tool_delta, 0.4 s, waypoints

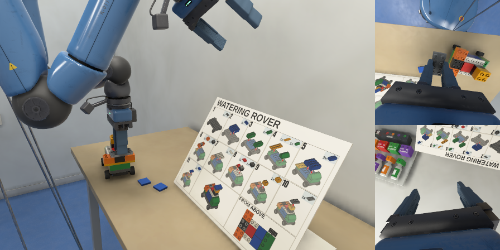R 94 -7 566, 79 58 19, -49 44 75, 94. L -185 321 729, 0 100 -1, -46 1 89, 25. Base. Camera 449, 1 32 95, 100 -3 0

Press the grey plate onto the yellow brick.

R500501499 L492593472499499498475 B500500500
